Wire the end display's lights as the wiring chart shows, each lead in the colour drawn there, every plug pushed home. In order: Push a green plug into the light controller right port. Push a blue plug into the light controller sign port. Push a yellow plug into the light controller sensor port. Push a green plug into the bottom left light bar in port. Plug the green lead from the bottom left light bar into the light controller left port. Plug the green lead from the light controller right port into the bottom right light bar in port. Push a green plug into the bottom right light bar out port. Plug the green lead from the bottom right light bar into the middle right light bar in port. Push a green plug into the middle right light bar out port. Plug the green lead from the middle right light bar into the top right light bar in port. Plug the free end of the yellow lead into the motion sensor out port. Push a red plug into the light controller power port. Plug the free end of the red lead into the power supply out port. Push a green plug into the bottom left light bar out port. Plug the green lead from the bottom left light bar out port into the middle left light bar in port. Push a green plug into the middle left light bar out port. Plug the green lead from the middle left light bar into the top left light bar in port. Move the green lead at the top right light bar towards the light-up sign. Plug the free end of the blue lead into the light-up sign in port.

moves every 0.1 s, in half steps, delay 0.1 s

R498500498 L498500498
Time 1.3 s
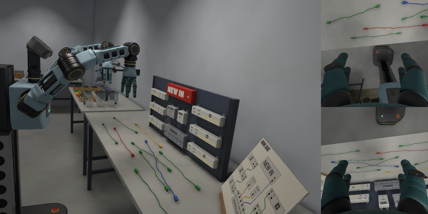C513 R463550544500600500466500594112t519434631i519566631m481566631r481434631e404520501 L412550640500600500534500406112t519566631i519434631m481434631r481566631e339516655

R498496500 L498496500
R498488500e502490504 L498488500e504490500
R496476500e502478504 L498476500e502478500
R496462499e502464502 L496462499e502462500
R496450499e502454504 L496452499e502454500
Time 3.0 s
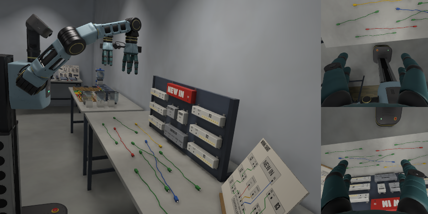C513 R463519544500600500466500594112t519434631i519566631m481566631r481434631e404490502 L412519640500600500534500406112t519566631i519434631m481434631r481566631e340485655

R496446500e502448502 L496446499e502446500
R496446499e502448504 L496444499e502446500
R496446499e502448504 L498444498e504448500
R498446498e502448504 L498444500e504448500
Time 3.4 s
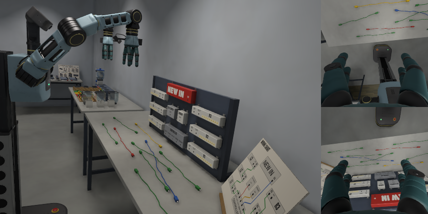C513 R463510544500600500466500594112t519434631i519566631m481566631r481434631e404481502 L412509640500600500534500406112t519566631i519434631m481434631r481566631e340476655

R498446500e502448504 L498446500e504446500
R498448500e502448502 L498448500e502446500
R496454499e502448498 L498456498e500448502
R496464499e501456496 L496466499e500456504
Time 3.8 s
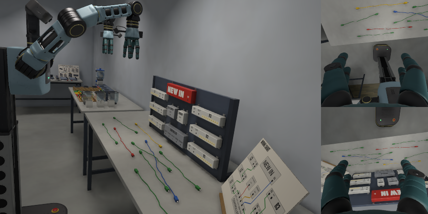C513 R463501545500600500466500594112t519434631i519566631m481566631r481434631e404471502 L412501640500600500534500406112t519566631i519434631m481434631r481566631e340467655

R496478499e502472498 L496478499e502472502
hold
hold
L498498500
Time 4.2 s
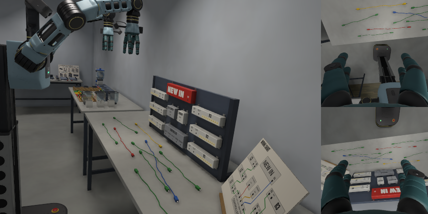C513 R462498544500600500466500594112t519434631i519566631m481566631r481434631e404468501 L412497640500600500534500406112t519566631i519434631m481434631r481566631e339463655

hold
hold
hold
L498500496
L505510491496500499500
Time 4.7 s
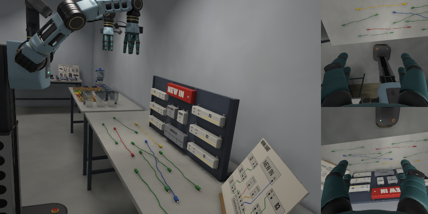C513 R463498545500600500466500594112t519434631i519566631m481566631r481434631e404468501 L412497640500600500534500406112t519566631i519434631m481434631r481566631e339463655

L516528480488498497500
L530550462475494495500
L541570443463490492500
L549586423451486492500
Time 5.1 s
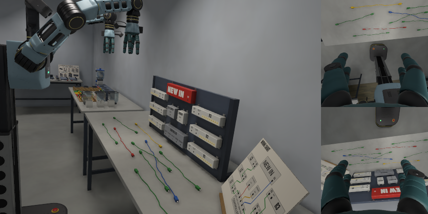C513 R463498544500600500466500594112t519434631i519566631m481566631r481434631e404468501 L416504635502599489536489408112t519566631i519434631m481434631r481566631e342466658

L553596403439478493500e536562546
L552598385425468497500e537578552
L551594371414456503500e535592558
L548582367403442512500e529604559
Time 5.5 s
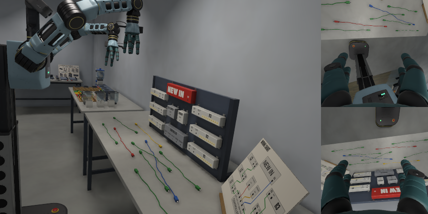C513 R463498545500600500466500594112t519434631i519566631m481566631r481434631e404468501 L426521616508588453549455425112t519566631i519434631m481434631r481566631e348477665

L545566372392428523500e519614560
L545552390386414536500e507626560
L547542420381402549500e495634557
L551538457379394563500e480640553
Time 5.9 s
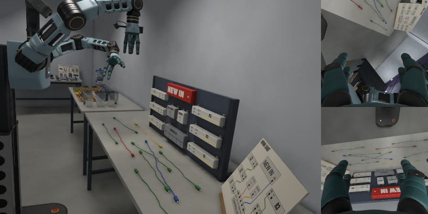C513 R463498545500600500466500594112t519434631i519566631m481566631r481434631e404468501 L434530595527549417580440491112t519566631i519434631m481434631r481566631e350496675

L552542498380388571500e469638544
L550546532388386572500
L545550555402388569500
L537548568421392560500e471598510
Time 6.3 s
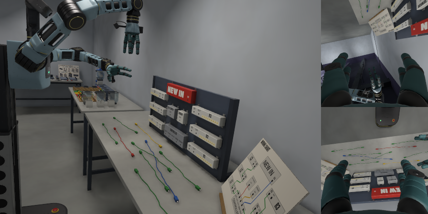C513 R463498545500600500466500594112t519434631i519566631m481566631r481434631e404468501 L444536597567514428574495567112t519566631i519434631m481434631r481566631e345517681

L525546570442400553500e482588500
L506548566466408551500e493576493
L483552559484420552500e501566488
L458558550499434557500e506558483
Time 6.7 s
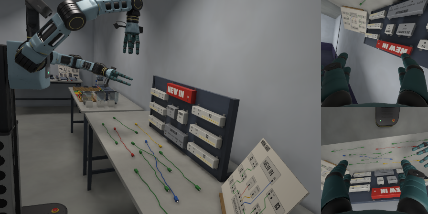C513 R463498545500600500466500594112t519434631i519566631m481566631r481434631e404468501 L448544609591525467524531592112t519566631i519434631m481434631r481566631e343530681

L433564543508448564500e506558481
L412566535514460567500e504556481
L395564527519472570500e504552481
L386558524520482568500e502546482
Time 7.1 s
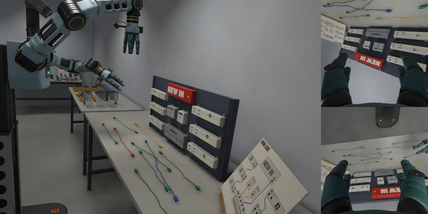C513 R463498545500600500466500594112t519434631i519566631m481566631r481434631e404468501 L435555617581558493488528595112t519566631i519434631m481434631r481566631e343539678

L382550521520492566500e502542482
L386540520519498560500e498538484
L393528517517502554500e500534484
L407520515516504546500e500528486
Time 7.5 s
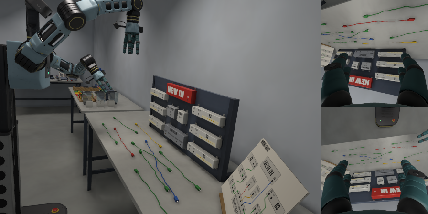C513 R463498545500600500466500594112t519434631i519566631m481566631r481434631e404468501 L416563621557582503479511597112t519566631i519434631m481434631r481566631e342545676

L423514513513504539500e501522490
L441508511510504529500e501516490
L461504507506504519500e501510494
hold
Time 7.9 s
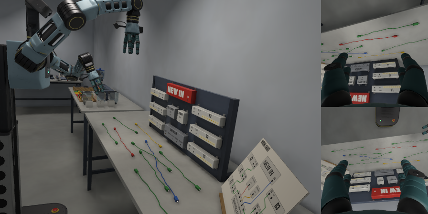C513 R463498545500600500466500594112t519434631i519566631m481566631r481434631e404468501 L405565623541591507480502598112t519566631i519434631m481434631r481566631e341548674

hold
hold
hold
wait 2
L496498499
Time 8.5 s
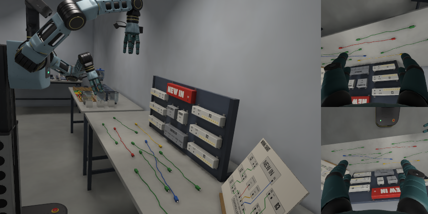C513 R463498545500600500466500594112t519434631i519566631m481566631r481434631e404468501 L404566623539592507481500598112t519566631i519434631m481434631r481566631e341548674

hold
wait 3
R499504504502496500500
R500518516508488503500
R501540538517476506500
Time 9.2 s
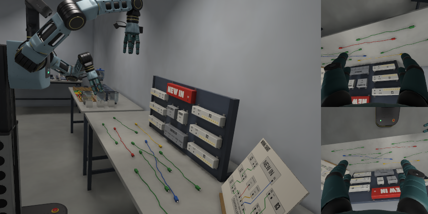C513 R463498545500600501465499594112t519434631i519566631m481566631r481434631e404468501 L404566623539592507481500598112t519566631i519434631m481434631r481566631e341548674

R500564563529462510500
R493584590544448513500
R484598615560436513500
R470602635578432511500e547572476
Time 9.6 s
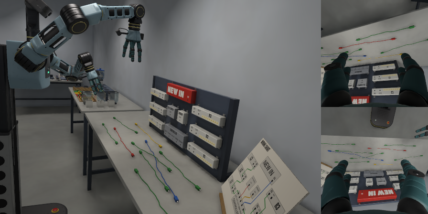C513 R463509557492598517445481582112t519434631i519566631m481566631r481434631e410475499 L404566623539592507481500598112t519566631i519434631m481434631r481566631e341548674

R458594646596432508500e548586468
R448576649611440502500e547600460
R447548644623454497500e542616450
R459520624630476490500e533628442
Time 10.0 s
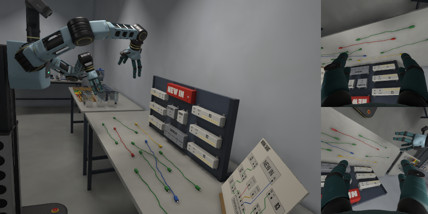C513 R456524583473576559423447535112t519434631i519566631m481566631r481434631e418490494 L404566623539592507481500598112t519566631i519434631m481434631r481566631e341548674

R483494595629504482500e520634433
R515482557620534477500e503636423
R548482516602562473500e488630421
R571494485574582477500e475622427
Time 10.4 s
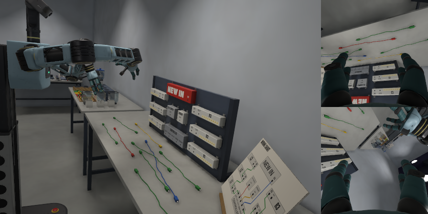C513 R454523600481522596416446496112t519434631i519566631m481566631r481434631e420511482 L404566623539592507481500598112t519566631i519434631m481434631r481566631e341548674

R579514468542592485500e470602439
R568534465514592496500
R547554470491586509500e479572478
R519568475474574521500e488562497
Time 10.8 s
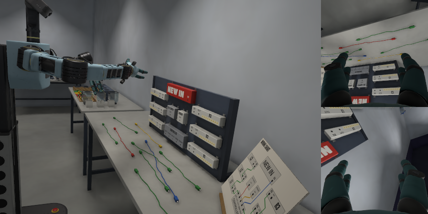C513 R468524595531498595417451526112t519434631i519566631m481566631r481434631e416526474 L404566623539592507481500598112t519566631i519434631m481434631r481566631e341548674

R491582477461562531500e493556509
R462592472450550538500e496550517
R435598466443538541500e496550521
R414598454436528540500e496544521
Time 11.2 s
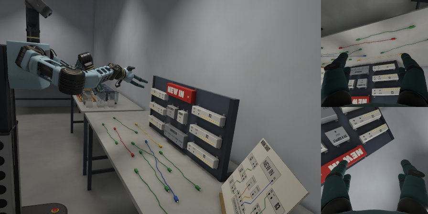C513 R467539591560525576441449563112t519434631i519566631m481566631r481434631e414535476 L404566623539592507481500598112t519566631i519434631m481434631r481566631e341548674

R398594444434516538500e496540521
R391586435432508537500e496538519
R388574427434500534500e494538519
R392560423435494530500e492538519
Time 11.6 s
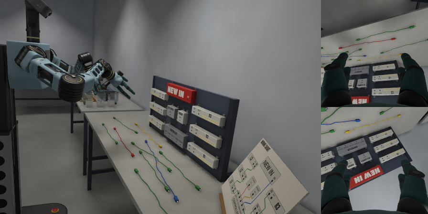C513 R451555581557562554458465584112t519434631i519566631m481566631r481434631e413541478 L404566623539592507481500598112t519566631i519434631m481434631r481566631e341548674

R398546424441490527500e492532517
R410536426446488523500e494526515
R423526433454488520500e496522513
R438518441462488515500e496518513
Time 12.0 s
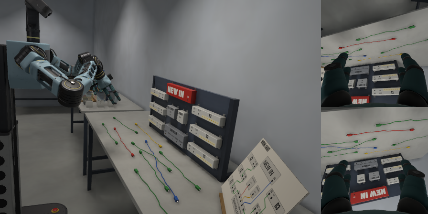C513 R435563568543584533457487589112t519434631i519566631m481566631r481434631e412546479 L404566623539592507481500598112t519566631i519434631m481434631r481566631e341548674

R452510454469490512500e497514510
R468504468479494509500e499510510
R480502482487496506500
hold
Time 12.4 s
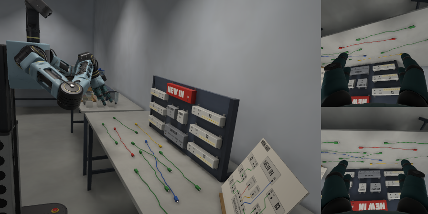C513 R427565561536591521453499588112t519434631i519566631m481566631r481434631e411548481 L404566623539592507481500598112t519566631i519434631m481434631r481566631e341548674

hold
hold
hold
hold
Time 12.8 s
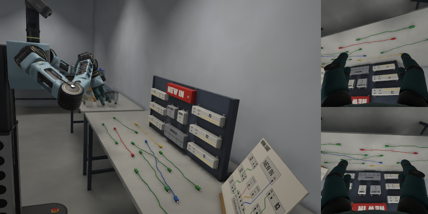C513 R426565560535592519452500588112t519434631i519566631m481566631r481434631e411548481 L404566623539592507481500598112t519566631i519434631m481434631r481566631e341548674

R498498498
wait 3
R496500499 B502499500
B508495502
R498500498 B517489503
B526484505
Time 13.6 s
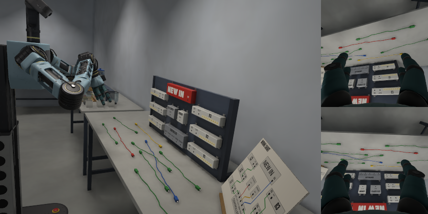C513 R429565560536591519452501588112t519434631i519566631m481566631r481434631e415548481 L406565623540591507480501598112t519566631i519434631m481434631r481566631e345548673

B534479506
B541475508
B547471509
B552469509
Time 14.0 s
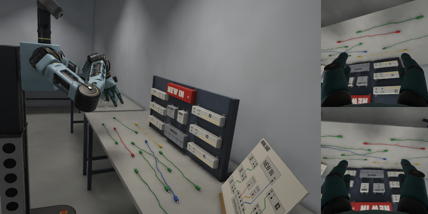C513 R449565558535592520450500587112t519434631i519566631m481566631r481434631e436548479 L425566621539592508478500598112t519566631i519434631m481434631r481566631e361548670

B555467510
B557466510
B558465511
B557466510
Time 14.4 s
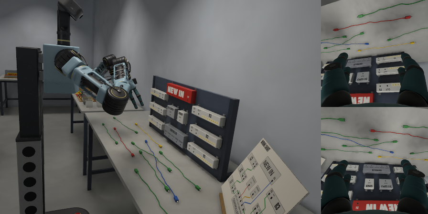C513 R476566557534592521447500585112t519434631i519566631m481566631r481434631e466548477 L450566618539592510475500597112t519566631i519434631m481434631r481566631e385548666

B555467510
B551469509
L494498501 B547471509
B541475508
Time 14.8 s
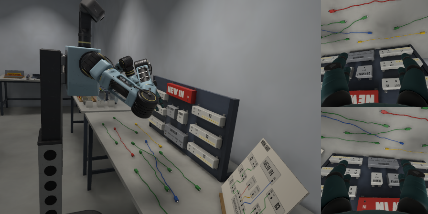C513 R502566556533592522445500584112t519434631i519566631m481566631r481434631e493548476 L474566617538592511472500596112t519566631i519434631m481434631r481566631e407548663

B534479507
B526484505
B518489503
B509494501
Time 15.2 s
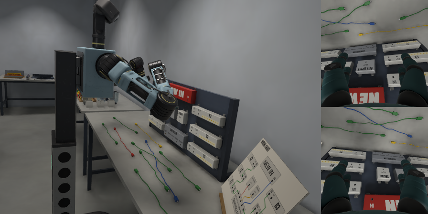C513 R516566556533592523444500583112t519434631i519566631m481566631r481434631e508548476 L487566617538592511471500596112t519566631i519434631m481434631r481566631e419548662

hold
hold
hold
hold
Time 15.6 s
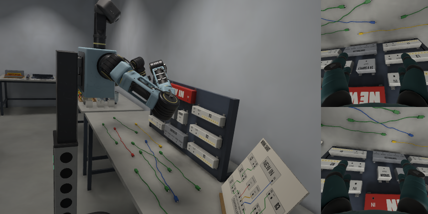C513 R515565556533592523444500583112t519434631i519566631m481566631r481434631e509548476 L486565616539591511471500596112t519566631i519434631m481434631r481566631e420548661

hold
hold
hold
hold
